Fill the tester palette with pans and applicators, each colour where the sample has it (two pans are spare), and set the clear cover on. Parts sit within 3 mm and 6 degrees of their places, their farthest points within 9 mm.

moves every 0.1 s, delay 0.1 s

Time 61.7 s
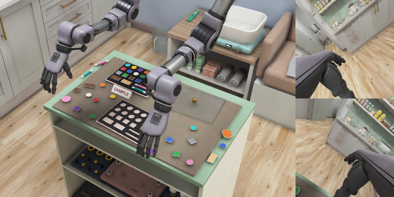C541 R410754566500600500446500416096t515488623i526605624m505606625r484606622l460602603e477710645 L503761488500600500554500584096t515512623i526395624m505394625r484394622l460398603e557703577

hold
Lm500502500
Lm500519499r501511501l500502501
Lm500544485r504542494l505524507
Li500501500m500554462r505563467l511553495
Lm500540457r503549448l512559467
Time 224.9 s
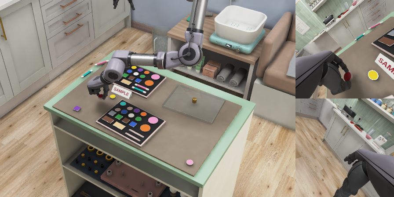C541 R465781788500600500403500523096t515488623i526605624m505606625r484606622l460602603e563737752 L449789587500600499583500444013t514474624i522437626m505456565r488459558l473461553e547720571

L536501476501521500500
L535505477501520500500
L529509480501516500500
L520512486501511500500
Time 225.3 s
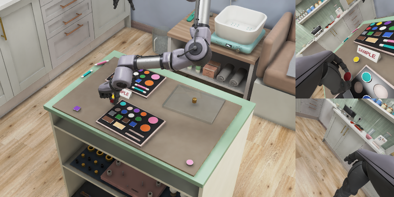C541 R465781788500600500403500523096t515488623i526605624m505606625r484606622l460602603e563737752 L463790578499600500565500424012t514474624i522437626m505456565r488459558l473461553e550708558

L511513492500507499500
L504510497
L500506500
L500503500
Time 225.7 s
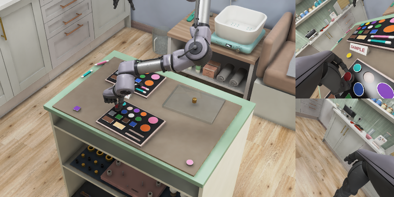C541 R465780788500600500403500523096t515488623i526605624m505606625r484606622l460602603e563737752 L466795576500600500560500420012t514474624i522437626m505456565r488459558l473461553e550709559

L500502500
hold
hold
hold
Lt502492499m500499499r500499499l500499499
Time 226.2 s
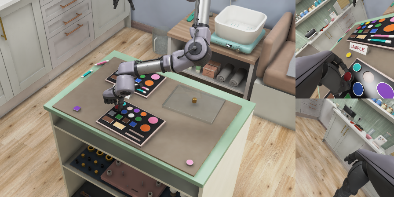C541 R465781788500600500403500523096t515488623i526605624m505606625r484606622l460602603e563737752 L466795576500600500560500420012t514474624i522437626m505456565r488459558l473461553e550709559

hold
hold
L500501501
L500502501
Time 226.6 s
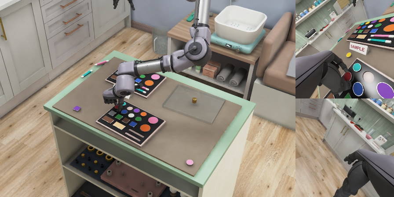C541 R465781788500600500403500523096t515488623i526605624m505606625r484606622l460602603e563737752 L466795576500600500560500420013t514474624i522437626m505455564r488458557l472460552e550710559

L500503501
L500504500500500501500t502495499i500506498
Lt501498500i500502500
L500502500t500501500i500499500
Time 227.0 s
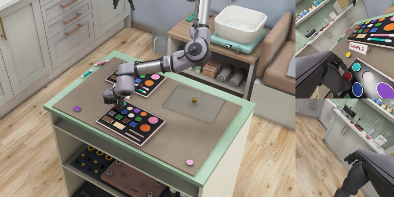C541 R465781788500600500403500523096t515488623i526605624m505606625r484606622l460602603e563737752 L466797576499600500560500420014t515475624i522436626m505455564r488458557l472460552e550711560

hold
Li500499500
Lt500501500i500498500
L500500500t500503500i501496500
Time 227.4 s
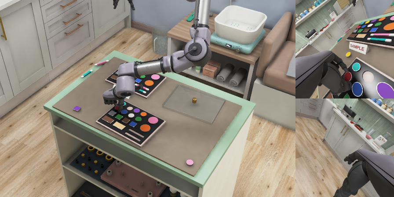C541 R465781788500600500403500523096t515488623i526605624m505606625r484606622l460602603e563737752 L466797576499600500560500420016t514476624i522436626m505455564r488458557l472460552e550711560

Lt500503500i501495500
hold
Lt500500499i500499500
Lt500499500
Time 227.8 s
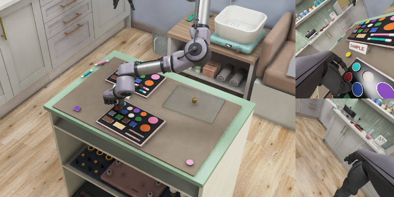C541 R465780788500600500403500523096t515488623i526605624m505606625r484606622l460602603e563737752 L466797576499600500560500420019t514477624i522431626m505455564r488458557l472460552e550711560

Lt500498500
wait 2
L500495500
L500490502t500502500i500498500m500500501r500500501l500500501
L497484509i500496500m500501505r500501504l500501504
L494482520i500497500m500501507r500502506l500502505
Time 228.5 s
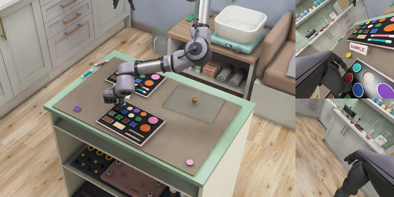C541 R465781788500600500403500523096t515488623i526605624m505606625r484606622l460602603e563737752 L466794577500600500560500420020t514478624i522430626m505456565r488458558l472460553e550708558

L489486535m500501507r500502506l500502505
L486494546m500500505r500501504
L485503549r500500503l500500502
L488510541
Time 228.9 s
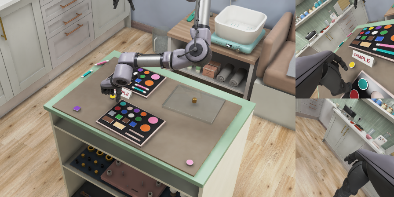C541 R465781788500600500403500523096t515488623i526605624m505606625r484606622l460602603e563737752 L461790592500600500560500420021t514479624i523428626m505457573r489460565l473463558e550718567

L492513525m500500501l500500501
L497514511
L499511502
L500506500
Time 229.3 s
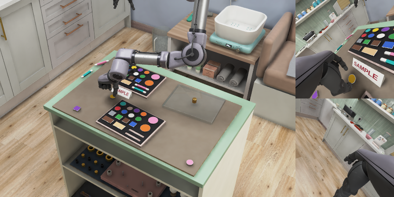C541 R465780788500600500403500523096t515488623i526605624m505606625r484606622l460602603e563737752 L458795601500600500560500420021t514479624i523428626m505457574r489460566l473463559e549725576

L500503500
hold
hold
hold
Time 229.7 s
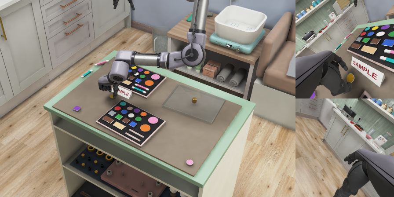C541 R465781788500600500403500523096t515488623i526605624m505606625r484606622l460602603e563737752 L458796601499600500560500420021t514479624i523428626m505457574r489460566l473463559e548725577

hold
L501502499
L501506499
L501509500
L500510500t501499500i500502500
L500508500t501495500i500505500
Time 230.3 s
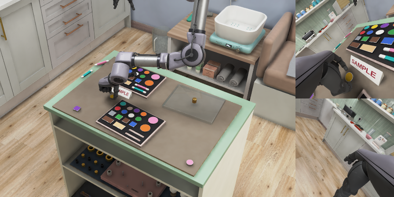C541 R465780788500600500403500523096t515488623i526605624m505606625r484606622l460602603e563737752 L458799601499600500560500420020t515478624i523429626m505457574r489460566l473463559e548726578

L500505500i499505500
L500502500t500496500i500505500
Lt500497500i500505500
Lt500497500i500503500
L500500500500500499500i500504499
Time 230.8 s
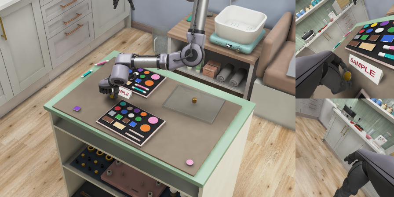C541 R465780788500600500403500523096t515488623i526605624m505606625r484606622l460602603e563737752 L458800601499600500560500420013t515474624i522434626m505457574r489460566l473463559e548727579

Lt500494498i499507497m500500497r500500497l500500498
hold
L500498500t501492498i499508498m500500497r500500497l500500497
L500494500m500500497r500500497
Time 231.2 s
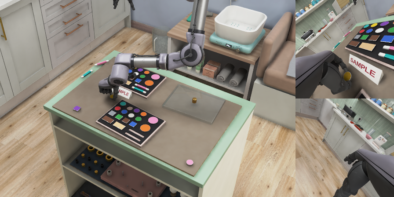C541 R465781788500600500403500523096t515488623i526605624m505606625r484606622l460602603e563737752 L458800601500600500560500420012t514474624i522436625m505457571r489460563l473463557e548727579

L501486498m500500497l500500498
L504480495500502500500t502492499m500500497r500500497l500500498
L512477487500506500500
L521478477500510500500m500500497r500499498l500499498
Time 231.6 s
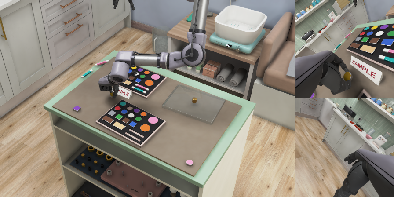C541 R465780788500600500403500523096t515488623i526605624m505606625r484606622l460602603e563737752 L460794599500600500559500419012t515473624i522436626m505456568r489460560l473463555e550722572

L529484469500514500500
L534493464501516500500
L534501465501516500500m500499499r500499499l500499499
L530506469500514500500
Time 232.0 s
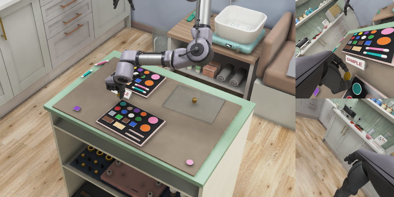C541 R465781788500600500403500523096t515488623i526605624m505606625r484606622l460602603e563737752 L472789587500600500542500409012t515473624i522436626m505456565r488459558l473462553e552704555

L521510478500510499500
L513513486500506499500
L505512495
L502509499500501500500
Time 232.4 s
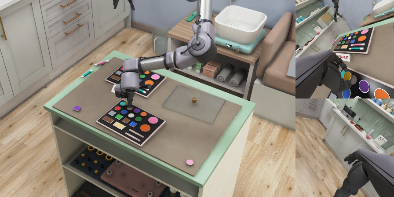C541 R465781788500600500403500523096t515488623i526605624m505606625r484606622l460602603e563737752 L480793579500600500530500405013t515473624i522436626m505456565r488458558l472461552e553703554

L500505500
hold
L500501500
hold
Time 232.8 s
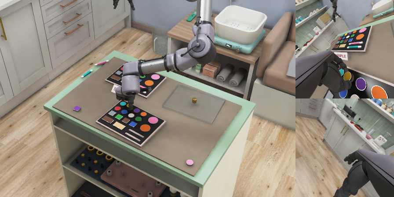C541 R465781788500600500403500523096t515488623i526605624m505606625r484606622l460602603e563737752 L480795579500600500529500404013t515473624i522436626m505456565r488458558l472461552e553704555

hold
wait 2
L500501500500500499500
L500502500
L500503500
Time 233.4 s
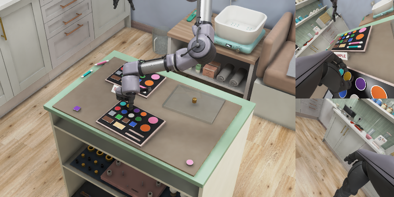C541 R465780788500600500403500523096t515488623i526605624m505606625r484606622l460602603e563737752 L480796579501600500530500404013t515473624i522436626m505456565r488458558l472461552e553705556

L501504500499500500500t501494499i499506499
L500504500t501498500i500502500
Lt500501500i500500499
Li500499500
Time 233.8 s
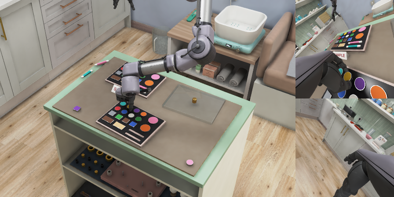C541 R465781788500600500403500523096t515488623i526605624m505606625r484606622l460602603e563737752 L480797579501600499529499404015t515475625i522435625m505456565r488458558l472461552e553706556

L500501500i500499500
L500500500t500501500i500498500
Lt500503500i500496500
Li500496500
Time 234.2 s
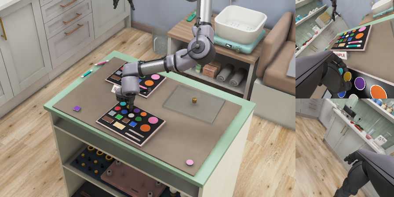C541 R465781788500600500403500523096t515488623i526605624m505606625r484606622l460602603e563737752 L480797579501600499529499404017t515476625i522433625m505456565r488458558l472461552e553706556

Lt500501500i500497500
Li500497501
hold
hold
Li500499500
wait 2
L500497500
L500492500
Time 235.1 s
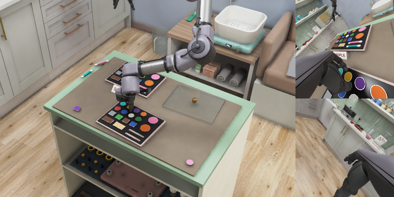C541 R465781788500600500403500523096t515488623i526605624m505606625r484606622l460602603e563737752 L480796579501600499530499404019t515477625i522430626m505456565r488458558l472461552e553706556

L500486500m500501503r500501502l500501502
L500482500t500499500m500501505r500501505l500501504
L500483500i500501500m500500506r500501506l500501505
L500487500m500500506r500501505l500501504
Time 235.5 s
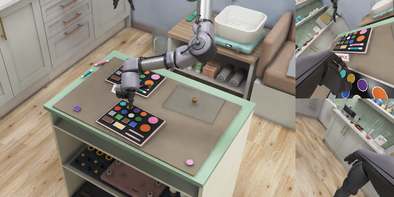C541 R465781788500600500403500523096t515488623i526605624m505606625r484606622l460602603e563737752 L480790579501600499530499404018t515477625i523430626m505456570r489459562l473462556e552698551

L500493500r500501503
Lr500501502l500500502
Lm500500501
Lr500500501
Li500499500
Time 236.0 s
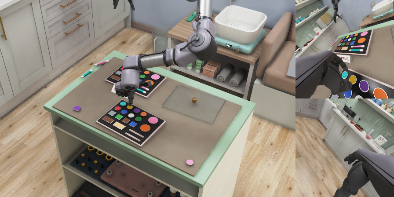C541 R465780788500600500403500523096t515488623i526605624m505606625r484606622l460602603e563737752 L480788579501600499530499404018t515477625i522430626m505457574r489460566l473462560e552696550

Lt500504501i501494501m500500505
Lt500514502i502483502m500495523
Lt500526501i502475501m500472544
Lt500529497i503472497m500448542
Lt500521496i502481496m500446524
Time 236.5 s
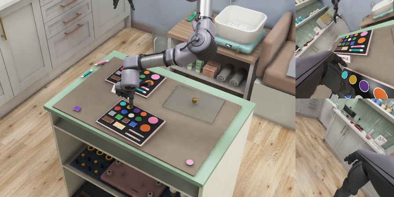C541 R465781788500600500403500523096t515488623i526605624m505606625r484606622l460602603e563737752 L480788579501600499530499404082t515506625i525400626m505419623r489460566l473462560e552696550

hold
Lm500484500
Li500499500m500494500
hold
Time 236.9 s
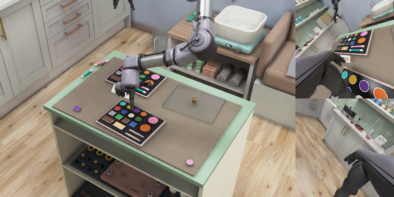C541 R465781788500600500403500523096t515488623i526605624m505606625r484606622l460602603e563737752 L480788579501600499530499404096t515512623i526394624m505394625r489460566l473462560e552696550

Lt500494501i499507501m500503500
L500497500t500490501i499510501m500507500
L499494503t500488501i499511500m500510500
L495494512500500499500t500489500i499510500m500510500
L490497525499500498500t500489500i499510500m500510500
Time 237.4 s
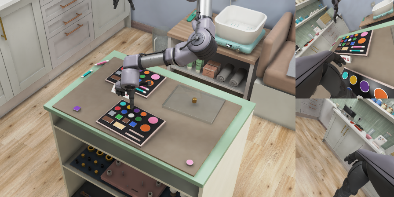C541 R465781788500600500403500523096t515488623i526605624m505606625r484606622l460602603e563737752 L479787579501600499529499404081t515500624i525406625m505402625r489460566l473462560e551696550

L483499540499500498500t500489500i499510500m500511500
L478500550499499498500t500489500i499510500m500511500
L476500554498499498500t500489500i499510500m500511500
L476500555498499497500t500489500i499511500m500511500
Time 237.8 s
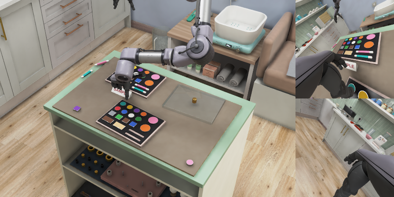C541 R465780788500600500403500523096t515488623i526605624m505606625r484606622l460602603e563737752 L472786596504600498530497405054t515487624i524419625m505416625r489460566l473462560e550715564

L475500557498500497500t500490500i499511500m500511500
L476500555498500497500t500491500i499511500m500511500
L476500555498499497500t500492500i500504500m500510500
L476500556498499497500t500497500i500504500m500505500
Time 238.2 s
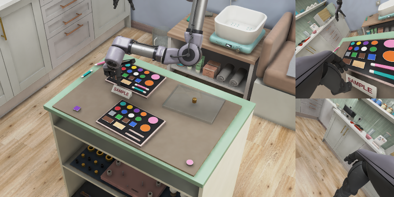C541 R465780788500600500403500523096t515488623i526605624m505606625r484606622l460602603e563737751 L462786618508600495530493405028t515475624i522433625m505430625r489460566l473462560e541732591

L475500556498500498500t500497500m500504500
L475499556498500498500t500498499m500501499r500500499
L476500554498500498500t501500500m500501500r500499500
L477500554498499497500t500499500i500501500m500501500r500499500
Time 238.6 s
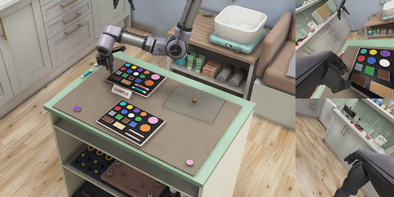C541 R465780788500600500403500523096t515488623i526605624m505606625r484606622l460602603e563737751 L452786641512599493531489405020t515471624i522435625m505435625r489460566l473462560e529736618

L476503555498499497500t500495499i500503499m500503499r500500499l500500498
L477506554498500498500t500501500i500501500m500499500r500501500l500501500
L479512549498500498500t500501500m500500501l500500501
L482518542498500498500t500502501r500500501l500500501
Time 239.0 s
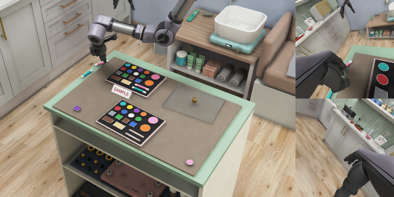C541 R465780788500600500403500523096t515488623i526605624m505606625r484606622l460602603e563737751 L443788663517598490530486406018t515470624i522437625m505436625r489460565l473463559e517730638

L488520526i500499500
L495518511
L500513501
L501508499
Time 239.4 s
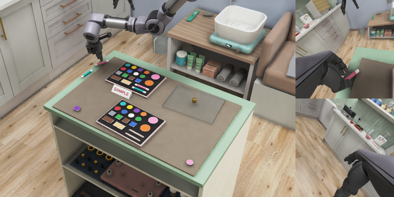C541 R465780788500600500403500523096t515488623i526605624m505606625r484606622l460602603e563737752 L439795672518598489530483406019t515471625i522436625m505436626r489460566l473462560e511725644

L499503500
hold
hold
hold
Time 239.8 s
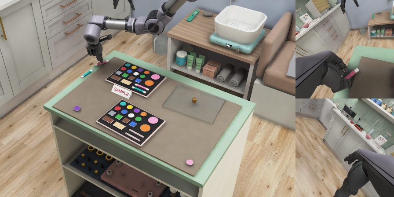C541 R465781788500600500403500523096t515488623i526605624m505606625r484606622l460602603e563737752 L438797672518598489530484406020t515471625i522436625m505436626r489460566l473462560e511725644

hold
L500500502500499501500
L500500504500498501500
L500501506500498501500
L500501505500498501500
L499500503
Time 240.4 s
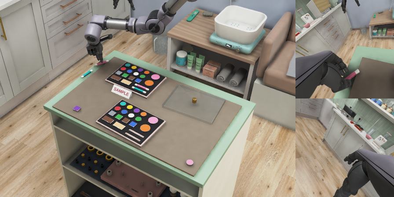C541 R465780788500600500403500523096t515488623i526605624m505606625r484606622l460602603e563737752 L438797674517598489533484407020t515471625i522436625m505436626r489460566l473462560e512726645

L500500502
hold
hold
hold
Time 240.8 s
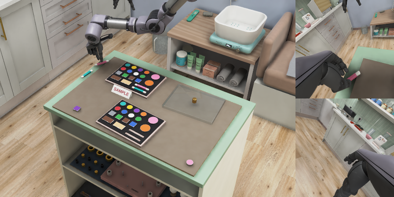C541 R465780788500600500403500523096t515488623i526605624m505606625r484606622l460602603e563737752 L438797675517598490534484407020t515471625i522436625m505436626r489460566l473462560e512725645

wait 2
L500503499
L501507499
L502509499
L502509499t500498500i500501500m500503500
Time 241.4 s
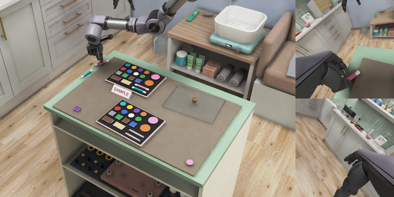C541 R465781788500600500403500523096t515488623i526605624m505606625r484606622l460602603e563737752 L438799674517598489533484407020t515471625i522436625m505436626r489460566l473462560e512725645

L502508499t500494500i500504500m500506500
L501506499i500504500m500506500
Lt500495500i500505500m500506500
Lt500495500i500505500m500506500
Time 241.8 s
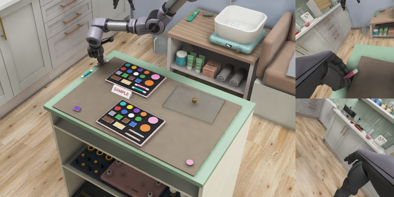C541 R465781788500600500403500523096t515488623i526605624m505606625r484606622l460602603e563737752 L439802674517598490534484407010t515466625i522439625m505442626r489460566l473462560e512725645

Lt500500499i500505500m500501499
Lt500500499i500505500
L500497500t500494498i500501499m500504498
L500493499t501488497i500502498m500507498r500500498l500500498
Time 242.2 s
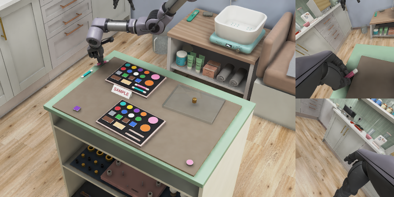C541 R465781788500600500403500523096t515488623i526605624m505606625r484606622l460602603e563737752 L439801674517598489534484407008t515467625i521444626m505443625r489460566l473462560e512725645

L501485497500499500500t502484496i500504498m500508497r500500497
L503479492499496500500i500506498m500508497r500500497l500500497
L507474480499491500500t501487496r500500497
L512475467499485500500r500500497l500500498
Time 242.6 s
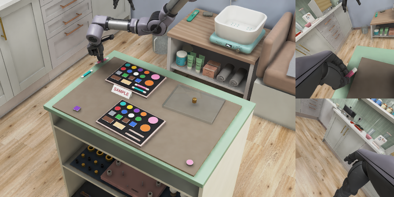C541 R465780788500600500403500523096t515488623i526605624m505606625r484606622l460602603e563737752 L440795672517598490537484408006t515464625i521442625m505444626r489460563l473462557e517729643

L515481459498482500500m500508496r500500497l500500498
L515487456498481500500
L515492457498481500500r500499497l500500498
L515495456498480500500
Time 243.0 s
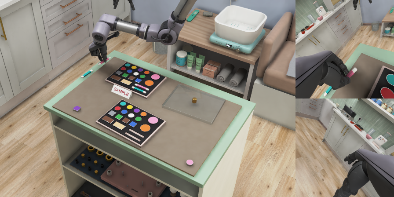C541 R465781788500600500403500523096t515488623i526605624m505606625r484606622l460602603e563737752 L446787656518598492558483421006t515464625i521442625m505444626r489460560l473462555e530736631

L516498456498480500500t500487496m500508496r500499497l500499498
L515499457499481501500
L515500456498481501500
L515500456498481501500r500498499l500499499
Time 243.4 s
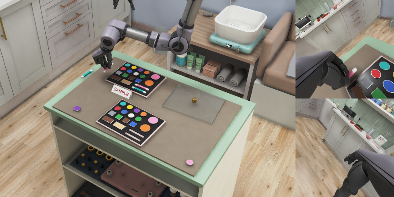C541 R465780788500600500403500523096t515488623i526605624m505606625r484606622l460602603e563737752 L452786638519598495578482440006t515464625i521442625m505444626r488459556l473462553e542739617

L516500456498480501500
L516500457498480501500
L516501456498480501500l500499499
L515501457498481502500
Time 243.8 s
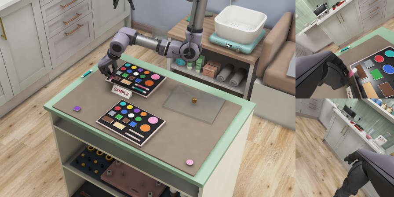C541 R465781788500600500403500523096t515488623i526605624m505606625r484606622l460602603e563737752 L459786620519598498592482465006t515464625i521442625m505444626r488457556l472461552e553737601

L515500457498481502500
L515500457498481502500
L515500457498481502500
L515500457498481502500
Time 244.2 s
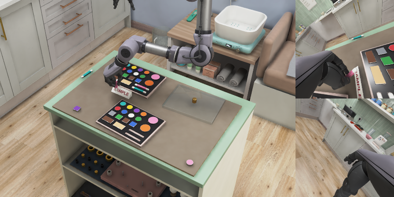C541 R465781788500600500403500523096t515488623i526605624m505606625r484606622l460602603e563737752 L465786603517599500598484492006t515464625i521442625m505444626r488457556l472460551e562730584

L516500456498480502500
L516500456498480502500
L516500457498481503500
L516500457498481503500
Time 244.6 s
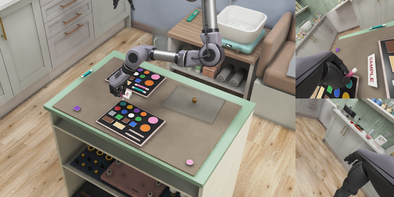C541 R465781788500600500403500523096t515488623i526605624m505606625r484606622l460602603e563737752 L472786583513599502597487522006t515464625i521442625m505444626r488457556l472460551e569719569

L516501457498480503500
L515500457498480503500
L515500457498480503500
L516500457498481503500
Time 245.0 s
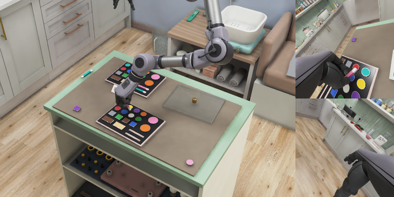C541 R465780788500600500403500523096t515488623i526605624m505606625r484606622l460602603e563737752 L478786567509600502589491546006t515464625i521442625m505444626r488457556l472460551e571706557

L516501458498481503500t501487496m500509495
L516503458498481503500
L516507458498481504500
L515510460498481504500
